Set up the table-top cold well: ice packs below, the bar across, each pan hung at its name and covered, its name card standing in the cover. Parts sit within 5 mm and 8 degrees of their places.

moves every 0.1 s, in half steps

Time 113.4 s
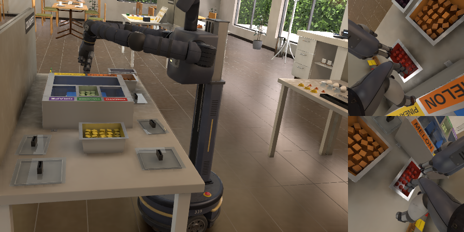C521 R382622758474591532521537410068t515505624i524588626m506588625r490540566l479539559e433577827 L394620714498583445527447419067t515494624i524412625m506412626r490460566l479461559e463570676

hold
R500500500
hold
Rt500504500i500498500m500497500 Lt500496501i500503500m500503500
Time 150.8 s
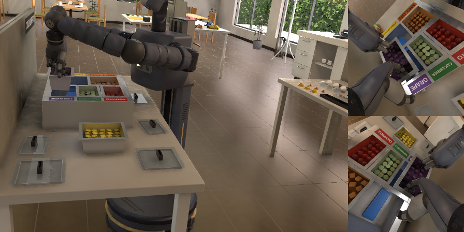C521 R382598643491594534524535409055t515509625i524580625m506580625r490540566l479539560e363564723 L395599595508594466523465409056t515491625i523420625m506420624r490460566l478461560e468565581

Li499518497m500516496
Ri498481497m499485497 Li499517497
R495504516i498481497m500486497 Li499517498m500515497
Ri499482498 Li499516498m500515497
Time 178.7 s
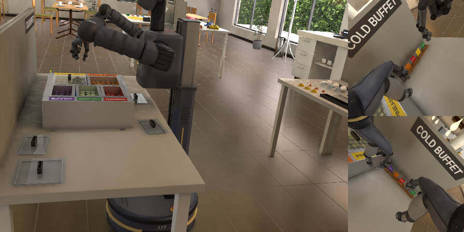C521 R383593762500600500413499450068t515505625i524588625m506588625r490540566l479539560e452582828 L384605720498600503598503478025t514473625i524433626m506434625r490460566l478461560e415557631

hold
hold
L500488484
L501478459500498500500
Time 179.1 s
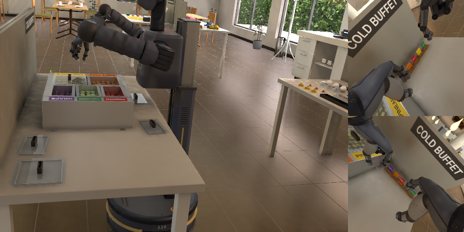C521 R383594762500600500413499450068t515505625i524588625m506588625r490540566l479539560e452582828 L384603717498600503598503478025t514473625i524433626m506434625r490460566l478461560e415557630

L503476421500494500500
L505484391500492500500
L503492371499492498500e534498386
L504498364499490498500e546500382
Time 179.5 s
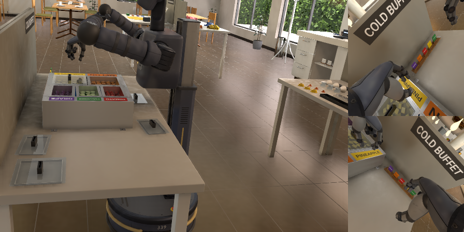C521 R383593762500600500413500450068t515505625i524588625m506588625r490540566l479539560e452582828 L384601693498600503599503484025t514473625i524433626m506434625r490460566l478461560e419556611

L504502364499490498500
L504504364499492498500
L504506364497492499500
L504508364497490499500e579518403
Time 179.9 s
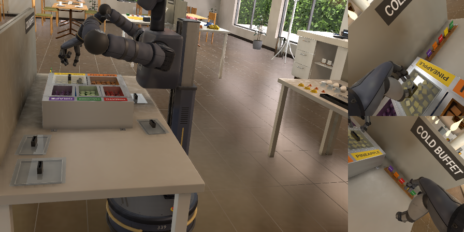C521 R383593762500600500413499450068t515505625i524588625m506588625r490540566l479539560e452582828 L385602664498600502600502491025t514473625i524433626m506434625r490460566l478461560e433560586

L503510367499490498500e588518410
L503510367499490498500
L504512364499490498500
L504512364497490499500
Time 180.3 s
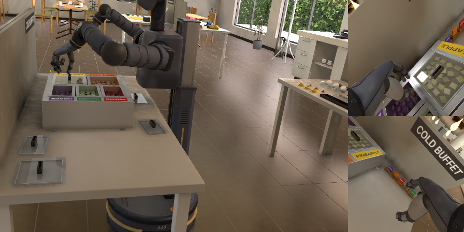C521 R383593762500600500413499450068t515505625i524588625m506588625r490540566l479539560e452582828 L386604635499600502600501498025t514473625i524433626m506434625r490460566l478461560e452565567

L504512364497492499500
L502512365500492500500e595520460
L502516365500490500500
L505516366498490501500
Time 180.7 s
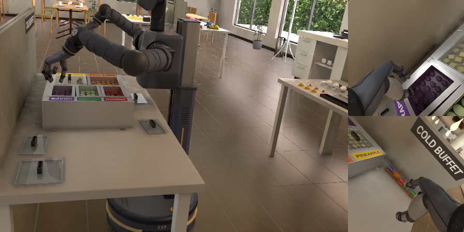C521 R384593762500600500413500450068t515505625i524588625m506588625r490540566l479539560e451582828 L386607606499600501600501505025t514473625i524433626m506434625r490460566l478461560e473571558

L505520366497490499500
L503522367499490498500
L503526367499492498500
L504530368498492501500
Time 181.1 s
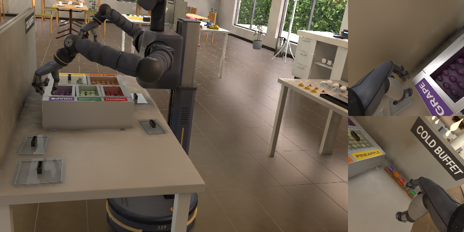C521 R383593762500600500413499450068t515505625i524588625m506588625r490540566l479539560e451582828 L387612577500600501599500511025t514473625i524433626m506434625r490460566l478461560e486575555

L503536371498490501500e533508498
L503542371500490500500e522504499
L504552377500492500500
L504566389497492499500
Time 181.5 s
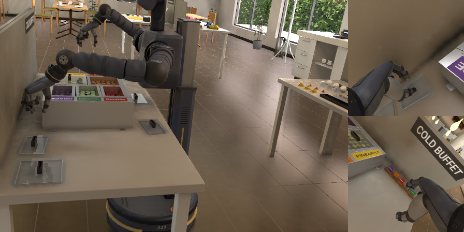C521 R383593762499600500413499450068t515505625i524588625m506588625r490540566l479539560e452582828 L387623550500600501598500518025t514473625i524433626m506434625r490460566l478461560e491577555

L502574419497494499500
L500574450498496501500
L501560477
L501540493
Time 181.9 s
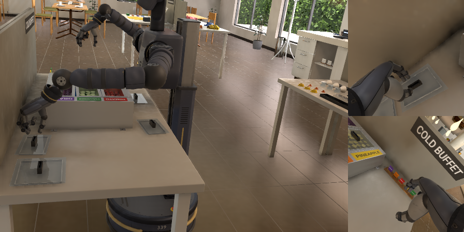C521 R383593762500600500413500450068t515505625i524588625m506588625r490540566l479539560e452582828 L388637540500600500598500520025t514473625i524433626m506434625r490460566l478461560e490581555

L498520501
L499506503
hold
hold
L497506504
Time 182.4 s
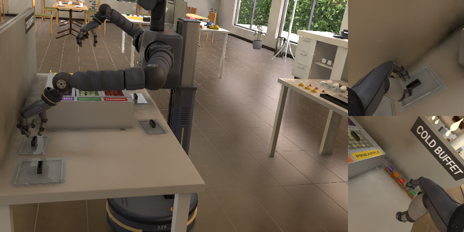C521 R383593762500600500413500450068t515505625i524588625m506588625r490540566l479539560e451582828 L387638540500600500598500520025t514473625i524433626m506434625r490460566l478461560e490581555

L495514507502500499500
L497524506
L498528501
L500524500
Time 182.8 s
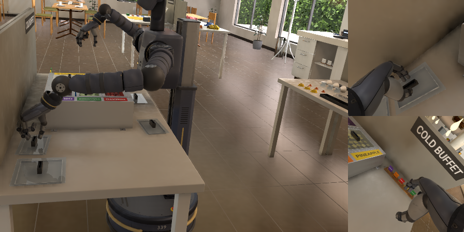C521 R383593762500600500413500450068t515505625i524588625m506588625r490540566l479539560e451582828 L387643541500600501598500520025t514473625i524433626m506434625r490460566l478461560e489582555

L500518500
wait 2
L500500500
hold
Lt501494500i500506500m500505500
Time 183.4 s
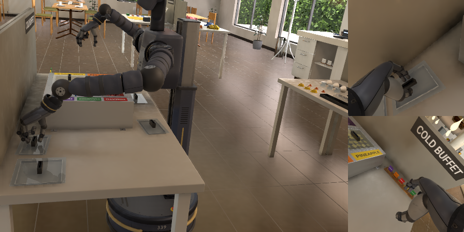C521 R383593762500600500413500450068t515505625i524588625m506588625r490540566l479539560e451582828 L387645541500600501598500520025t514473625i524433626m506434625r490460566l478461560e488583555

L500502500i500507500
Lt500494500i500507500m500505500
L501502502t500494500i500507500m500506500
Lt500494500i500507500m500505500
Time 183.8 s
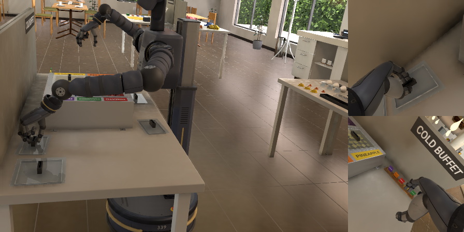C521 R383593762500600500413500450068t515505625i524588625m506588625r490540566l479539560e451582828 L387645541500600501598500520012t515467625i524441626m506440626r490460566l478461560e488583555

Lt500500499i500502499m500503500
Lt501491497i499506498m500503498r500500499l501500499
Lt501484495i498508497m500505497r500500497l501500497
L499496498t502479493i498510496m500507496
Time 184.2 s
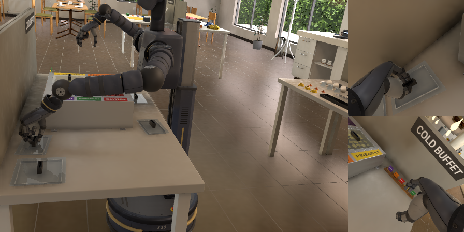C521 R383593762500600500413500450068t515505625i524588625m506588625r490540566l479539560e451582828 L387646541500600501598500520010t515467625i524443626m506442625r490460565l479461559e488583555

L500478500r500500497l501500497
L499450503m499508496r500500497l501499497
L500414509e508476498
L500386521r500500497l500500498
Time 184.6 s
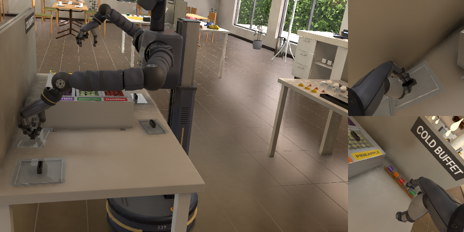C521 R383593762500600500413500450068t515505625i524588625m506588625r490540566l479539560e452582828 L387636542500600501598500520009t514466625i525443626m506441625r490460561l479460555e490581555

L501378545l500500498
L504386571r500499497l500500498
L501404595
L502426613500498500500
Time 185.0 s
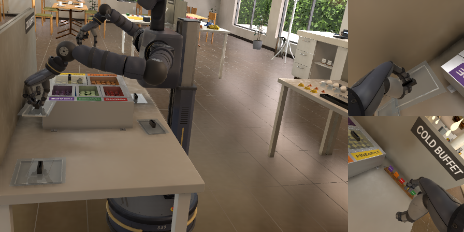C521 R383593762500600500413500450068t515505625i524588625m506588625r490540566l479539560e452582828 L387612556500600500598500520009t514466625i525443626m506441625r490459558l479461553e490576555

L502448626t503481493r500499498l500499499e483480502
L503462632500498500500
L503474637500498500500
L503486640500498500500r499499499l500499499
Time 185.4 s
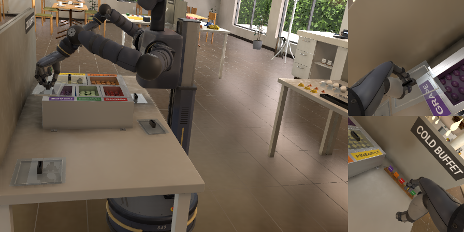C521 R383593762499600500413500450068t515505625i524588625m506588625r490540566l479539560e451582828 L388603584499600500598501522009t515466624i525443626m506441625r490458556l479460552e484572556

L503494637500498500500e436480512
L503500632501498502500e428478518
L503516614503498501500e432482521
L502530588502498499500
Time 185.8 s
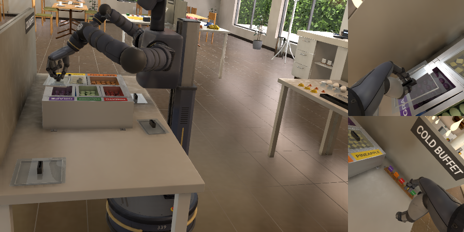C521 R383594762500600500413500450068t515505625i524588625m506588625r490540566l479539560e452582828 L389603612498600499597502524009t515466624i525443626m506441625r490458556l478459551e470568559

L502536549
L501534515
L500522500t504482493i497510496r500499500
L502510499
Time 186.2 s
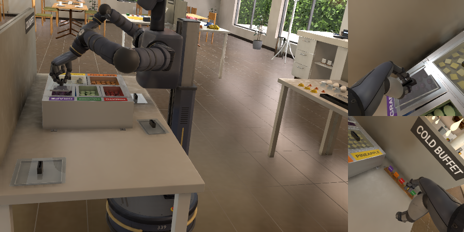C521 R383593762500600500413500450068t515505625i524588625m506588625r490540566l479539560e451582828 L389610618499600500597501524009t515466624i525443626m506441625r490458556l478459551e465570561

hold
L500500500
hold
hold
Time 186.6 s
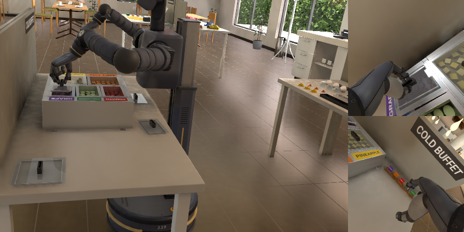C521 R383593762500600500413500450068t515505625i524588625m506588625r490540566l479539560e451582828 L389610618499600500597501524009t515466624i524442626m506441625r490457556l478459551e465570561

L502506499501498502500
L504512498501496502500
L504518498501496502500
L502518499
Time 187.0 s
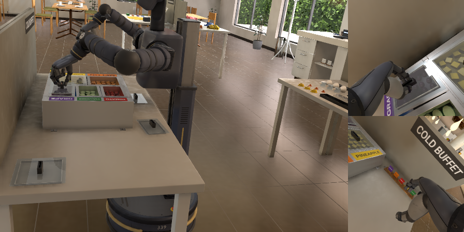C521 R383593762500600500413500450068t515505625i524588625m506588625r490540566l479539560e451582828 L390613618497600501596503526009t515466624i524442626m506441625r490457556l478459551e466571560

L500518500
L500514500
hold
hold
hold
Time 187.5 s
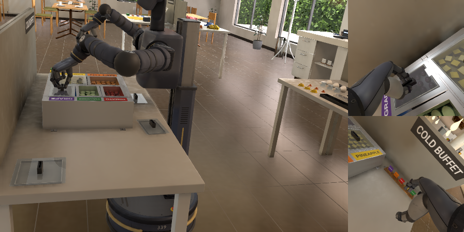C521 R383593762500600500413500450068t515505625i524588625m506588625r490540566l479539560e452582828 L390616618497600501596503526010t515466624i524442626m506441625r490457556l478459551e466572560

Lt501491497i499506498m500504498
Lt499500500i500501500m500501500
L500498500t500501500i500498500m500498500
Lt500502500i500497500m500497500
Lt500503500i500496500m500496500
L500494500t500506500i500493500m500494500r500501502l500501501
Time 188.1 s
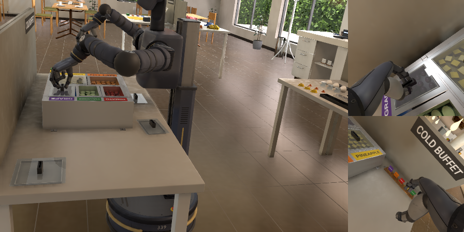C521 R383593762500600500413500450068t515505625i524588625m506588625r490540566l479539560e452582828 L390615618497600501596502526017t515470624i524438626m506438625r490457556l478459551e466572560

L500474500t500504500r500503503l501502505
L501454493r500502506
L507448458r500501504
L513458415l500500502
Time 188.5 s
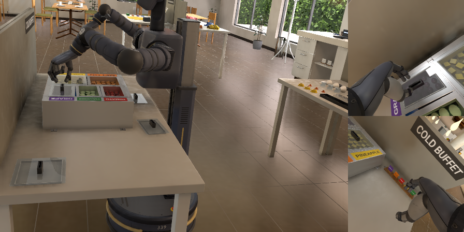C521 R383594762500600500413500450068t515505625i524588625m506588625r490540566l479539560e452582828 L390606612497600500596503526024t515473624i524433626m506434625r490460561l479461556e468570559

L521480382r500500502l500500502e595506478
L523502365499500498500
L523516361i500501499r500500502l500500502
L523524361r500500502
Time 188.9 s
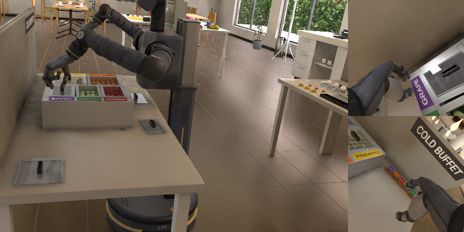C521 R383593762500600500413500450068t515505625i524588625m506588625r490540566l479539560e451583827 L395607583498600500596502526024t515473624i524434625m506434625r490460564l478461558e489574555

L523528362r500500502l501500502
L523528362500500500500r500500502
L523528362
L522530363
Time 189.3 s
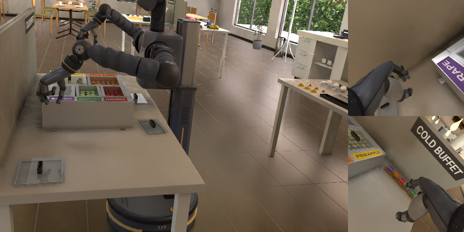C521 R384593762499600500413499450068t515505625i524588625m506588625r490540566l479539560e451583828 L400613554499600501596501526024t515473624i524434625m506434625r490460566l479461560e502578555

L522532363
L523534365499500498500
L523536365e488498499
L521538366e477496499
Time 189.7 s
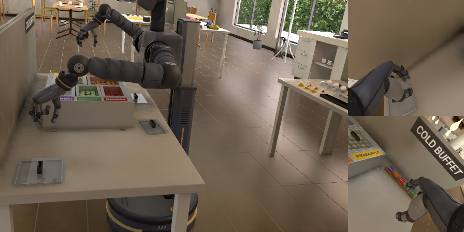C521 R383593762499600500413499450068t515505625i524588625m506588625r490540566l479539560e451582828 L404621524500600501596500526024t515473624i524434625m506434625r490460566l479461560e503578555

L522544368e464500497
L520548373497500499500e451506497
L517552393e442510497
L513554418e441514500
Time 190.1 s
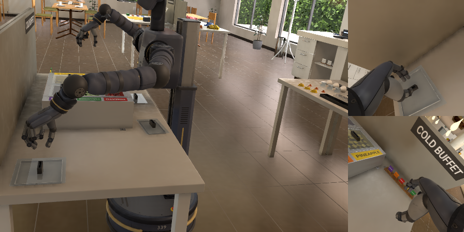C521 R383593762499600500413500450068t515505625i524588625m506588625r490540566l479539560e452582828 L408631499500600501596500526024t515473624i524434625m506434625r490460566l479461560e493579555

L507548453
L500538484
L499520498
L501506502
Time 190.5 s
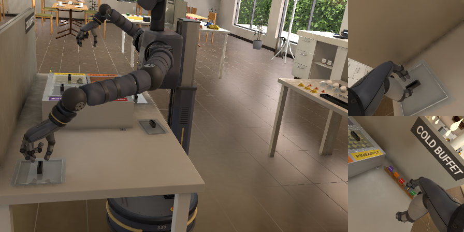C521 R383593762499600500413499450068t515505625i524588625m506588625r490540566l479539560e451582828 L409638495500600500597500526024t515473624i524434625m506434625r490460566l479461560e487582555

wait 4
L498500501
hold
L498500501
hold
hold
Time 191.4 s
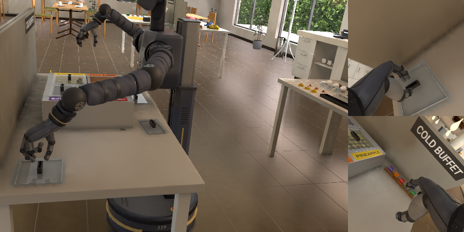C521 R383593762500600500413500450068t515505625i524588625m506588625r490540566l479539560e451582828 L408638495500600500597500526024t515473624i524434625m506434625r490460566l479461560e487582555

L498506501
L498514501
L498524501
L500528500
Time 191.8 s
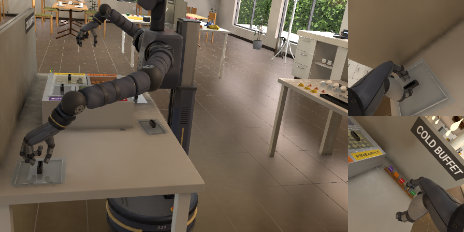C521 R383593762500600500413500450068t515505625i524588625m506588625r490540566l479539560e451582828 L408642496500600500597500526024t515473624i524434625m506434625r490460566l479461560e487583555

L502526499
L502518499
L500508500
hold
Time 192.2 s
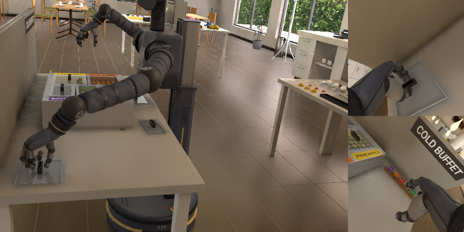C521 R383593762500600500413500450068t515505625i524588625m506588625r490540566l479539560e451582828 L408645495500600500597500526024t515473624i524434625m506434625r490460566l479461560e486584555

hold
L500502500t500496500i500503500m500504500
Lt500495500i500504500m500505500
L500502500t500495500m500505500
Lt500495500i500504500m500505500
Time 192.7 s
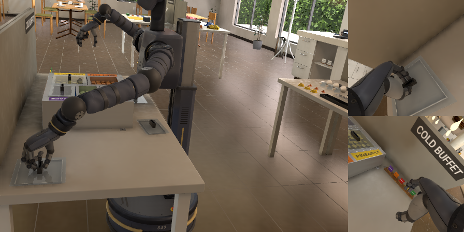C521 R383593762500600500413500450068t515505625i524588625m506588625r490540566l479539560e451582828 L408646495500600500597500526015t515468624i524438625m506439625r490460566l479461560e486585555

Lt500496500i500504500m500505500
Lt500495500i500504500m500505500
Lt500501500i500504501m500500499
L500496500t501493498i499502499m500503498l500500499
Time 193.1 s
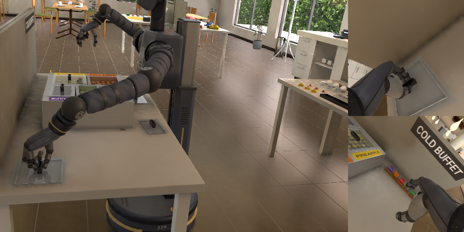C521 R383593762500600500413500450068t515505625i524588625m506588625r490540566l479539560e451582828 L408645495500600500597500526012t515468625i524441626m507441625r490460566l479461560e486585555

L500478500t501486495i498504498m499506497r500500497l500500498
L500458500t502480493i498506497m499508497l501500497
L501450502t502482494i499507497r500500497
L501456502i499508497m500509496r500500497l501499497
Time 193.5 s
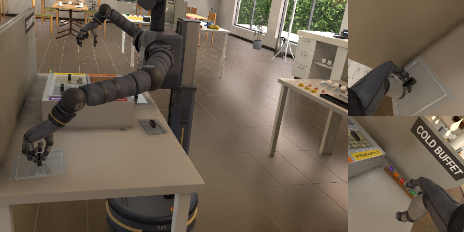C521 R383593762500600500413500450068t515505625i524588625m506588625r490540566l479539560e451582828 L408637496500600500596500526009t515465624i524441625m506441625r490460563l479461557e487582555

L500476500t501484494
Lr500500497l500500498
Lr500500497l500500498
L500498500
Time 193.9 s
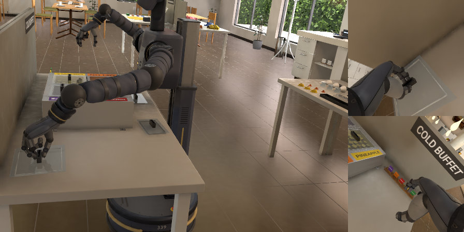C521 R383593762500600500413500450068t515505625i524588625m506588625r490540566l479539560e451582828 L408636495500600500597500526009t515465624i524441625m507441625r490460559l479460554e487582555

Lr500499497l500499498
B496500507
B490500521
Lr499499499l500499499 B483499538
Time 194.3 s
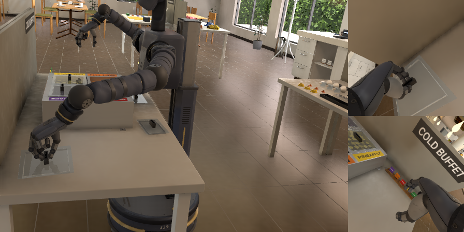C521 R383594759500600500415500447068t515505625i524588625m506588625r490540566l479539560e450582827 L418636493501600500595499530009t515465624i524441625m507441625r490459557l479459552e492582555

R505496497 L510498497 B477499551
B472498561
L503498501r500498499 B469498567
L503496501498498501500 B467498572
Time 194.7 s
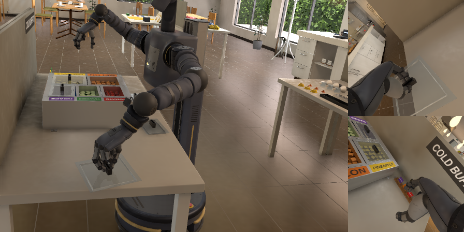C521 R385593740500600500427500432068t515505625i524588625m506588625r490540566l479539560e438582820 L470636486500600500588500547009t515465624i524441625m507441625r490457556l478458551e528582561

B467498571
R501500502 B468498570
B471498564
B475498554
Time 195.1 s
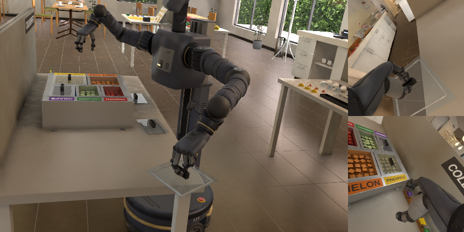C521 R392593721499600500442500419068t515505625i524588625m506588625r490540566l479539560e427582810 L526635489500600499576501565009t515465624i524441625m507441625r490457556l478458551e569582575

L496500502 B481499541
R496502502 L494500501 B487499526
B493500512
R496502502 L493500499 B492500504
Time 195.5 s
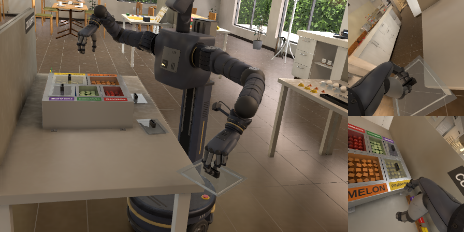C521 R395593716500600500448500415068t515505625i524588625m506588625r490540566l479539560e423582806 L544636494500600499572501570009t515465624i524441625m507441625r490457556l478458551e586582584

L495500498502502499500 B481500502
L501496502 B465499504
B452499505
B446499504
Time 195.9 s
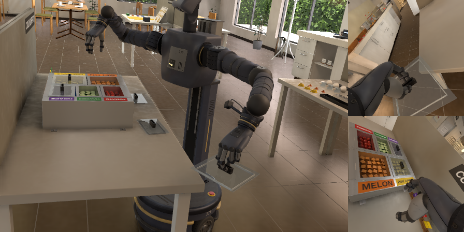C521 R406593725500600500449500414068t515505625i524588625m506588625r490540566l479539560e431582813 L559636505500600500571500570009t515465624i524441625m507441625r490457556l478458551e596582594

Lt500484494 B448500503
B456500503
B469500503
B485500502
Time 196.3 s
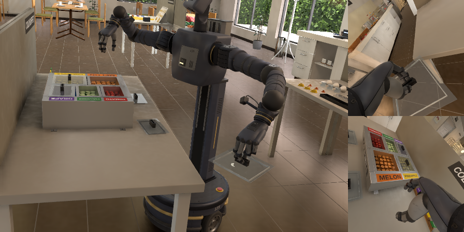C521 R419593736499600499450499414068t515505625i524588625m506588625r490540566l479539560e444582826 L573635517500600500571500571009t515465624i524441625m507441625r490457556l478458551e611582608

hold
hold
hold
hold
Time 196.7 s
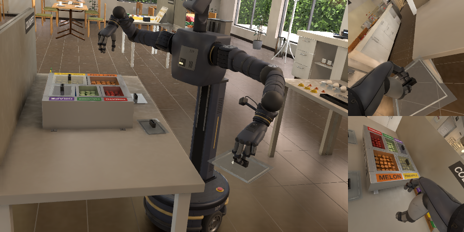C521 R418594736500600500450500414068t515505625i524588625m506588625r490540566l479539560e444582826 L572636517500600500571500571009t515465624i524441625m507441625r490457556l478458551e611582608

hold
hold
hold
hold
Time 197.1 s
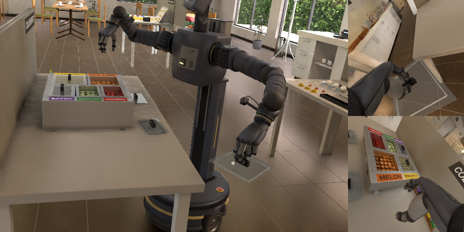C521 R418593735500600500450500414068t515505625i524588625m506588625r490540566l479539560e444582826 L572636517500600500571500571009t515465624i524441625m507441625r490457556l478458551e611582608

hold
L493480508
L480460522500502500500
L457448546500504500500
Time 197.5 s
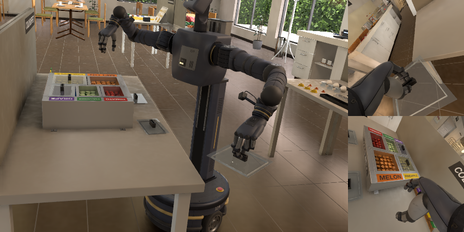C521 R418593735500600500450500414068t515505625i524588625m506588625r490540566l479539560e444582826 L570630520500600500571500570009t515465624i524441625m507441625r490457556l478458551e614580609

L433446570500508500500
L417452586500510500500
L410460594500508500500
L406466596501508502500
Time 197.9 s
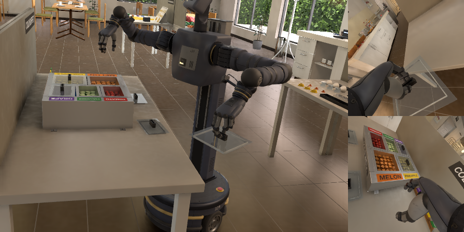C521 R418593736500600500450500414068t515505625i524588625m506588625r490540566l479539560e444582826 L552621539500600499575500566009t515465624i524441625m507441625r490457556l478458551e621578614

L405470597501510502500
L406474599500510500500
L406476599502510499500
L405478597503510501500e477490487
